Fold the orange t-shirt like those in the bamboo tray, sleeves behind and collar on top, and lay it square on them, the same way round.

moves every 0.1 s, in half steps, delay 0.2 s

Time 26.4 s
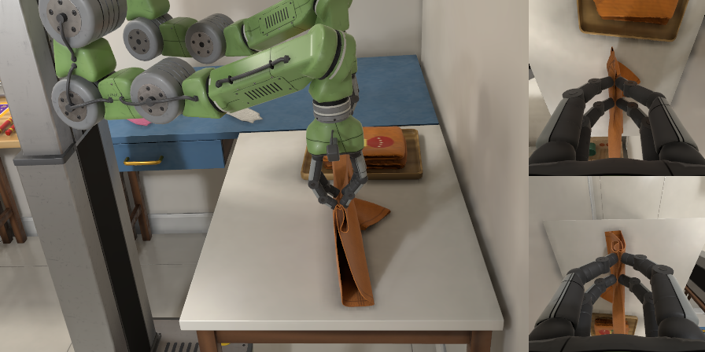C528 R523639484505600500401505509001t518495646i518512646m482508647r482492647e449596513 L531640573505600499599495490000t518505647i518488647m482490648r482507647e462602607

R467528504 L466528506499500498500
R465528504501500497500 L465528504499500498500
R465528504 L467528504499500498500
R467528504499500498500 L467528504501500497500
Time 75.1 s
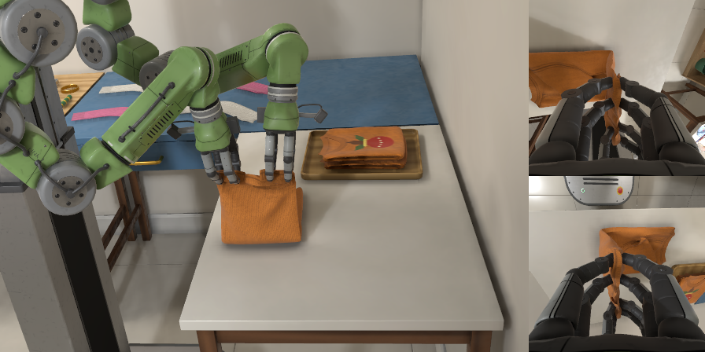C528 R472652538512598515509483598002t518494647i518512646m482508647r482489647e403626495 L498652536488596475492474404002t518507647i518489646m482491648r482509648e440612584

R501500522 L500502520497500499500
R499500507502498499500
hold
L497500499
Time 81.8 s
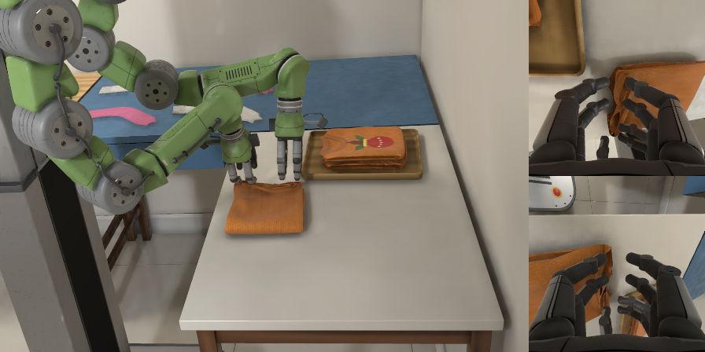C528 R477678591509590542505457590026t518479647i518521646m482521647r482479647e419636510 L503679589493597478493478403024t518520647i518480647m482480647r482520646e431620597

R498468490496490495500 L498468501501490502500
R496472486494488496500e503500503 L498472501501488502500e498484501
R497472477489480496500 L496474502503480503500
R498474466487472495500 L496476502505472502500
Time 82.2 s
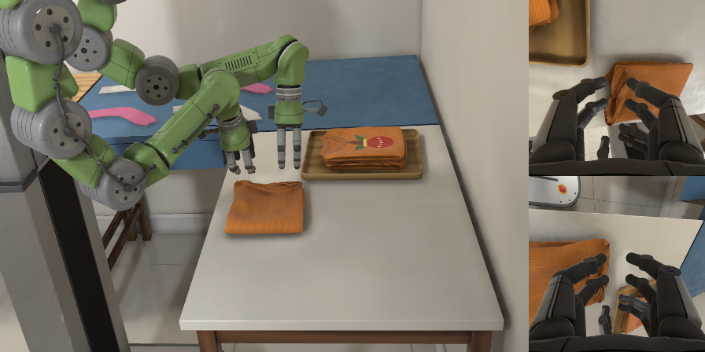C528 R476670589509591540498460592026t518479647i518521646m482521647r482479647e420635510 L503672589493597477501477403026t518521647i518479647m482479647r482521647e431617597

R497476453485470496500 L494478501505468502500
R497478443485470496500 L494478501506468504500
R497480434485468496500 L494480501508468503500
R498480429484468494500 L494482501508468503500
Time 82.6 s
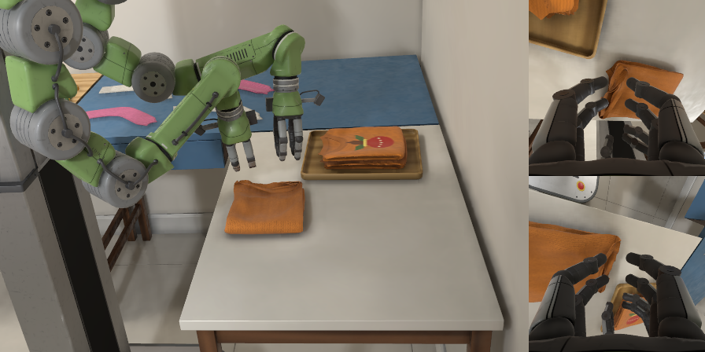C528 R476665581505594532478469593026t518479647i518521646m482521647r482479647e421634510 L503667590496598479522481404026t518521647i518479647m482479647r482521647e429616597

R498482429484468494500 L492484501506468504500
R499486433485468496500 L492486501505468502500
R500490441485468496500 L491488500507468501500
R502492449487468495500 L491488500508468503500
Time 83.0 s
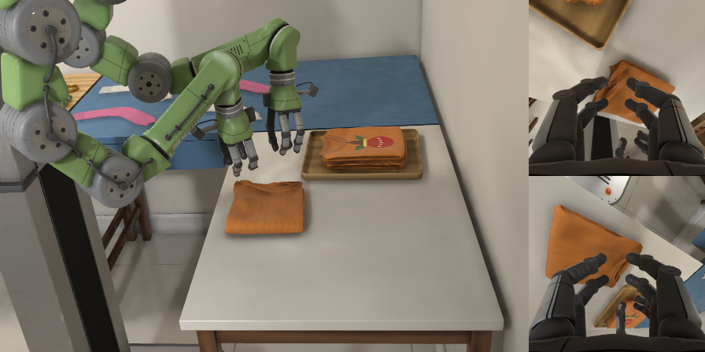C528 R476661566502597523455480587026t518479647i518521646m482521647r482479647e419631506 L502663591498599484545486412026t518521647i518479647m482479647r482521647e427616596

R504492455489466496500 L491490500506466504500
R507494460490464498500 L490492498505464502500
R510494463490464498500 L488492498505466502500
R512494462492464497500 L488492498505466502500
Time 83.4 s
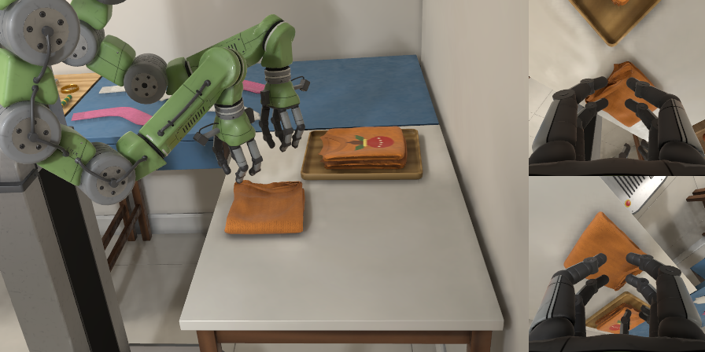C528 R477659554501599515434489574026t518479647i518521646m482521647r482479647e418627504 L500661591500599488567491426026t518521647i518479647m482479647r482521647e425617596

R515494463492464497500 L488492498505464502500
R517496464492464497500 L487492499505464502500
R521496467492464497500 L486492497505464502500
R521496469492464497500 L486494497505464502500
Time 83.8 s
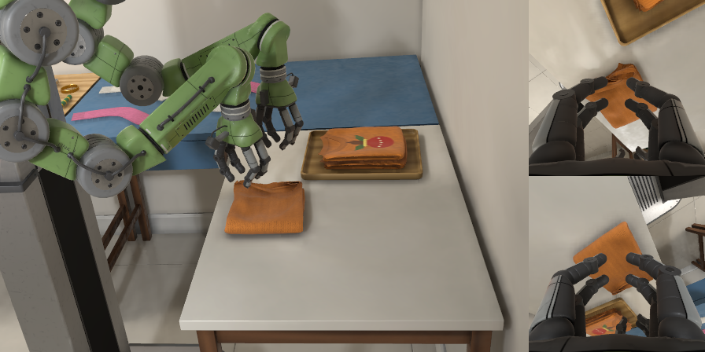C528 R480658546499600509416494554026t518479647i518521646m482521647r482479647e418622504 L498660591501600493584495447026t518521647i518479647m482479647r482521647e423618596

R524496470492464497500 L484496498505466502500
R526496474492464497500 L483496496505466502500
R527496477492464497500 L483496496507464501500
R526498480494466496500 L486498497505466502500
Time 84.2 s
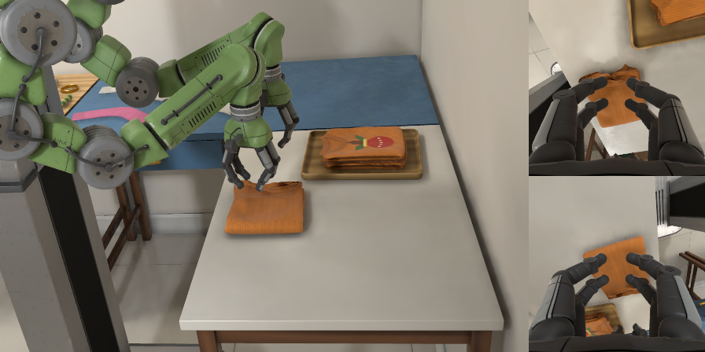C528 R485658539499600504404498529026t518479647i518521646m482521647r482479647e421618504 L495659591501600497596498471026t518521647i518479647m482479647r482521647e420618596

R516498487497480497500 L490498498503480501500
hold
hold
hold
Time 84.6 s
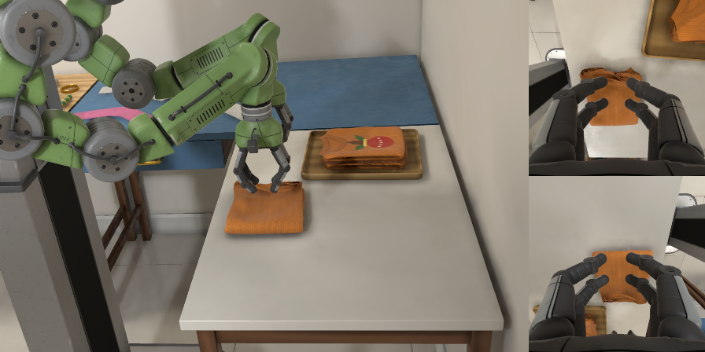C528 R490657536500600500400500509026t518479647i518521646m482521647r482479647e423616505 L493658590501600500600499490026t518521647i518479647m482479647r482521647e419619596

R498502496500494500500t500499500i500502500m500502500r500498500 L494500496500494500500t500503500i500498500m500497500r500503500
R501504493500488500500 L489500490500486500500
R502504488500482500500 L486502482500478500500i500498500
R503506486500478500500t500499500 L481502478500474500500
